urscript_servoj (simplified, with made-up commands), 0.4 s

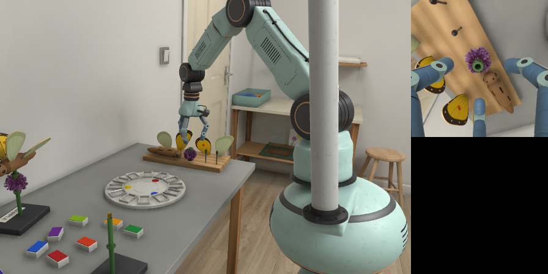R joints 21 33 93 4 46 -64, 491 -193 916, 0 0 -100, 76 66 0, 74, tips 0 -46 147, 39 22 146, -39 22 147. Torso joints 274. Base. Camera -196 882 1299, 48 -83 -29, -86 -51 4
servoj([0.3628, 0.5830, 1.6145, 0.0652, 0.8101, -1.1186])
rq_move(122)
set_thumb([0.000, -0.046, 0.147])
set_index([0.039, 0.022, 0.146])
set_middle([-0.039, 0.022, 0.147])
set_torso([0.274])
set_base([0.000, 0.000, 0.0000])

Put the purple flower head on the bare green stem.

servoj([0.3645, 0.6062, 1.6185, 0.0676, 0.7824, -1.1242])
rq_move(137)
set_thumb([0.000, -0.041, 0.147])
set_index([0.035, 0.021, 0.146])
set_middle([-0.035, 0.020, 0.147])
